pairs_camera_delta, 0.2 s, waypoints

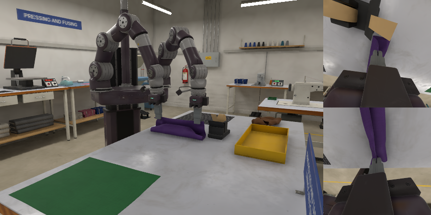R -14 44 1127, 7 95 31, -45 30 -84, 2. L 165 62 1033, 2 97 23, -45 21 -87, 2. Base. Camera 1195, 0 -98 -19

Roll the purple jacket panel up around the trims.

R: position x=-7 y=+7 z=-12 rotation rx=+4.4 ry=+0.5 rz=-2.4 grip=-2 | L: position x=-7 y=+7 z=-11 rotation rx=+0.8 ry=+0.1 rz=-0.5 grip=-2 | base forward=+0 left=+0 turn_left=+0.0
